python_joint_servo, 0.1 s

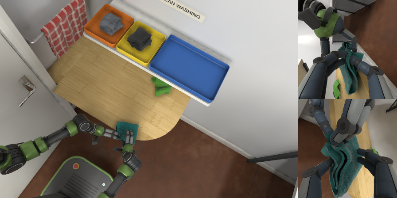R joints 5 -15 95 27 -70 -33, 478 -129 21, 75 49 -45, 54 -5 84, 46, tips 0 -32 146, 12 31 146, -12 31 147. L joints -23 -6 86 26 -62 -59, 436 -87 35, 27 -90 -34, -10 32 -94, 5, tips 0 11 144, 12 -10 145, -12 -11 146. Torso joints 708. Base. Camera 256 -249 1284, 36 9 -93, 50 -86 11
right.servo_j([0.084, -0.262, 1.654, 0.477, -1.222, -0.574])
right.gripper.move(0.046)
right.move_thumb(0.000, -0.032, 0.146)
right.move_index(0.012, 0.031, 0.146)
right.move_middle(-0.012, 0.031, 0.147)
left.servo_j([-0.405, -0.106, 1.505, 0.452, -1.085, -1.026])
left.gripper.move(0.005)
left.move_thumb(0.000, 0.011, 0.144)
left.move_index(0.012, -0.010, 0.145)
left.move_middle(-0.012, -0.011, 0.146)
torso.move(0.708)
base.move(0.000, 0.000, 0.000)

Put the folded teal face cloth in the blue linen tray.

right.servo_j([0.084, -0.261, 1.653, 0.477, -1.222, -0.574])
left.servo_j([-0.447, -0.088, 1.561, 0.303, -1.215, -0.905])
left.gripper.move(0.000)
left.move_thumb(0.000, 0.009, 0.143)
left.move_index(0.012, -0.009, 0.144)
left.move_middle(-0.012, -0.009, 0.145)
